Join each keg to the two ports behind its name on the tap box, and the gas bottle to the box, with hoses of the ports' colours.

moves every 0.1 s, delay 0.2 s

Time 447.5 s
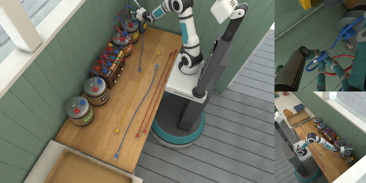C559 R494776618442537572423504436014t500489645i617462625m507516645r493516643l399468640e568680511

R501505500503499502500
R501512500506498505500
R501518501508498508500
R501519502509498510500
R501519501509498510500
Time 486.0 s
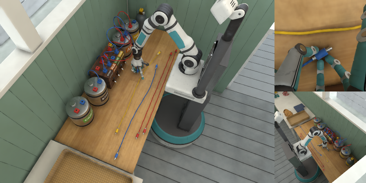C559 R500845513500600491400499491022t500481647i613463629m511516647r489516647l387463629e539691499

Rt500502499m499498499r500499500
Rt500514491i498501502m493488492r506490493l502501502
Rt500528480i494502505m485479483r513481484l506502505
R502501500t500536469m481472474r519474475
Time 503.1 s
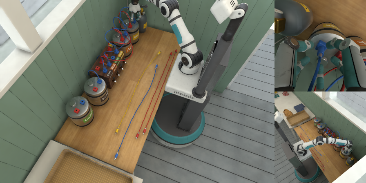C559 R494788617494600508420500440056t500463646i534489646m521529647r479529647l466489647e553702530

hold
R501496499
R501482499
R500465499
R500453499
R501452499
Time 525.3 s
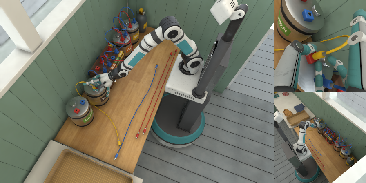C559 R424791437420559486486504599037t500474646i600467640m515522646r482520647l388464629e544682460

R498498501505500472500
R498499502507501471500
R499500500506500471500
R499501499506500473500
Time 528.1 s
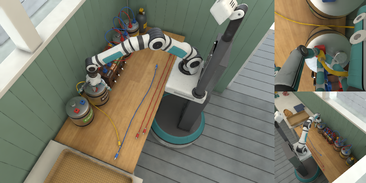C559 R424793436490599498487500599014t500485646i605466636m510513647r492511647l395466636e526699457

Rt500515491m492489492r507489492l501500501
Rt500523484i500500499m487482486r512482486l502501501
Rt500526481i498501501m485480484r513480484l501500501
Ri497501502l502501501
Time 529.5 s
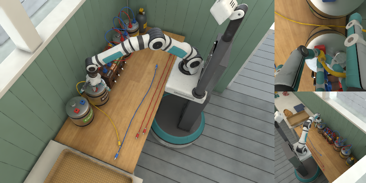C559 R424793436490599498487500599011t500487645i595469643m509512646r493510646l400467640e526699457

Rt500531475m482474477r517476478
Rt500531474
Rt500532474m482473476
Rt500532473m481473475r517475477
Rt500533472m481472474r518474476
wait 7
Rt500533473i506499496l505502503
Ri501500499l504502502
Ri481506509l521507511
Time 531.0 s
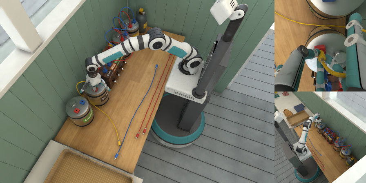C559 R424793436490599498487500599010t500487645i595469643m509512646r493510645l401468641e526699457

Ri481506509l522507510
Rl522507509
Rl518506506
Rl514505503
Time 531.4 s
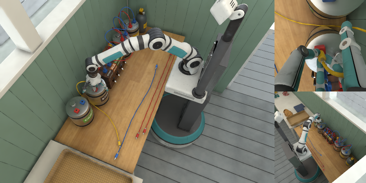C559 R424793436490599498487500599010t500487645i575476653m509512646r493510645l423475651e526699457

Rl512504502
hold
hold
R502488500
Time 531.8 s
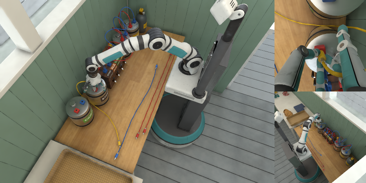C559 R424793436490599498487500599010t500487645i572477654m509512646r493510645l437480654e526699457

R502475500
R501457500
R504444500500499500500
R522443495500496499500
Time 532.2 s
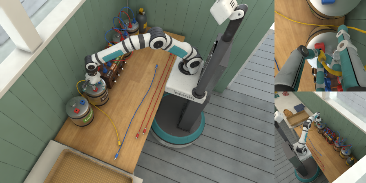C559 R424786436490599498487500599010t500487645i572477654m509512646r493510645l439480654e527697457

R542451490501492499500
R560464490501489498500
R571474494501487497500
R573481507502488495500
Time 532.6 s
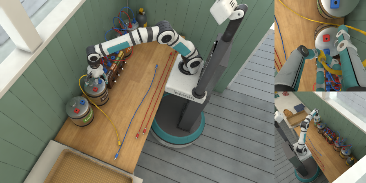C559 R439763433491600498477500597010t500487645i572477654m509512646r493510645l439480655e542683458

R571484522502490495500
R563487539501494495500
R555489553501498495500
R546491562501503496500
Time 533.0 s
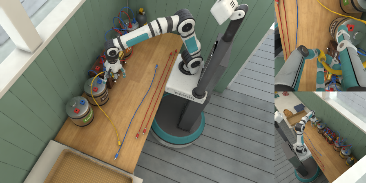C559 R465757438496600499464499593010t500487645i572477654m509512646r493510645l439480655e561673462

R539492568501506497500
R533494572500509497500
R528496574500511497500
R521497576501512498500
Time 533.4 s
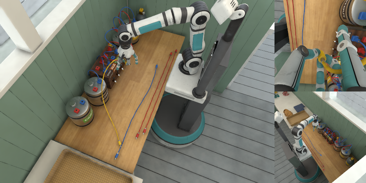C559 R485753468501600499470501595010t500487645i572477654m509512646r493510645l439480655e584667471

R516498578501513499500
R509500579501512500500
R502502579501511501500
R491504578501509501500
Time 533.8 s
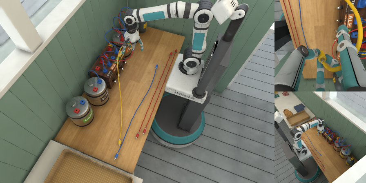C559 R492752499502600499487502599010t500487645i572477654m509512646r493510645l439480655e586667473

R479507575502506502500
R464511567503501503500
R451513559503497504500
R441515548503494504500
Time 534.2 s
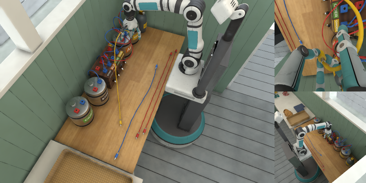C559 R486754526500600499496501600010t500487645i572477654m509512646r493510645l439480655e577668479

R436517540504492505500
R434519533504492505500
R436522528503492504500
R451536520500493504500
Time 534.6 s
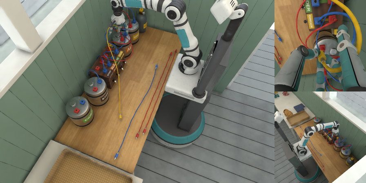C559 R458761547494600503485496599010t500487645i572476654m509512646r493510645l439480655e549682495

R469550513497495505500
R487553508495498506500
R497548504495499505500
R501538502
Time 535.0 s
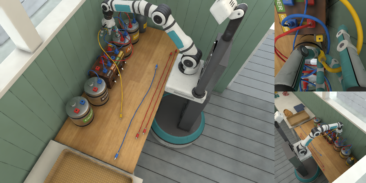C559 R443779553489599499478499598010t500487645i572476654m509512646r493510645l439480655e536695504

R501528500
R501516500
hold
hold
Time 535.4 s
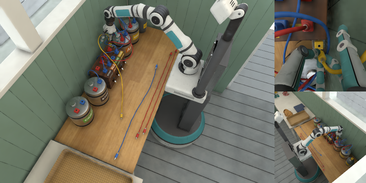C559 R443792553487599497478500597010t500487645i572476654m509512646r494510645l439480655e534698506

hold
R501499500
hold
Rl501500498
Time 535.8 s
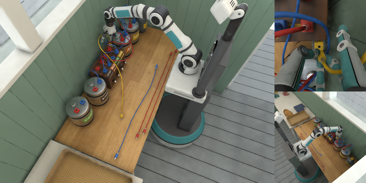C559 R442792553487599497478500597010t500487645i572476654m509512646r494510645l439480654e534698506

Rl519506500
Rl520506500
Rl520507499
Rl513504498
Rl508503497
Rl507502497
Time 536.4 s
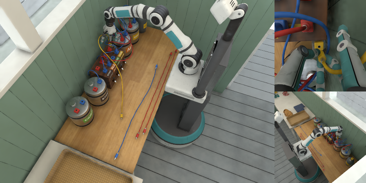C559 R442792553487599497478500597010t500487645i572476654m509512646r494510645l459487654e534698506

hold
hold
hold
R501508500501501502500
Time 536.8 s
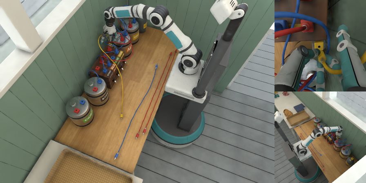C559 R442792553487599497478500597010t500487645i572476654m509512646r494510645l467489650e534698506

R501516499502502503500
R502516499
R501511500
R501507501
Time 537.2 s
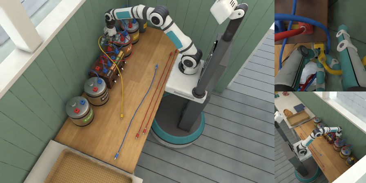C559 R443797553484599499479498598010t500487645i572476654m509512646r494510645l467489650e534698505

R501505500
R501505499
R501505500
hold
